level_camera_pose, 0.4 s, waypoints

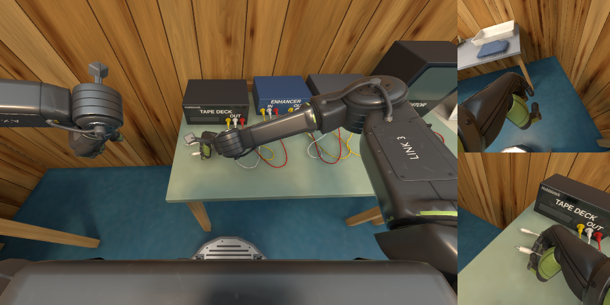R -101 490 350, -40 92 -6, -17 -1 98, 0, tips 18 36 106, 19 53 108, 6 44 68, -10 41 60, -21 41 54. L -338 348 290, -7 92 39, 98 0 19, 7, tips 17 -31 106, 18 -63 108, 6 -44 74, -10 -40 66, -22 -39 60. Base. Head 0 54. Camera 1327, 0 81 59, 100 0 0
R475622338460592494483499598000t500500500i500500500m500500500r500500500l500500500 L416587322493592539598500519007t500500500i500500500m500500500r500500500l500500500 B500500500 E500500

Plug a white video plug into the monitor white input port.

R475607337460591494485500599000t501504498i500496498m500500497r500501498l500500498 Lt500499500i500500499 E499500
